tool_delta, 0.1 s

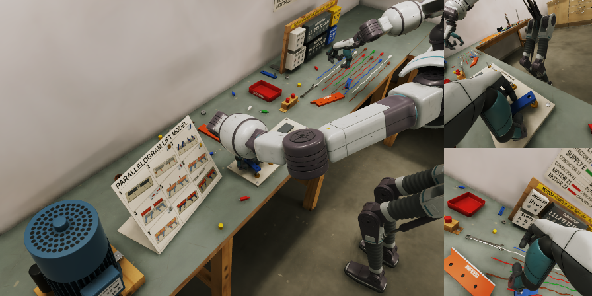R 605 931 1687, -1 100 -1, -62 0 78, 25, tips 24 27 133, 25 90 135, 9 55 93. L 124 1055 1065, 8 98 -17, -90 0 -44, 19, tips 24 -30 133, 26 -86 135, 9 -55 93. Base. Camera 1085, 0 67 74, 100 0 0

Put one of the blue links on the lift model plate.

R500500500500500500499t500500500i500500500m500500499 L502500497500508502501t500500500i500500500m500500500 B500500500
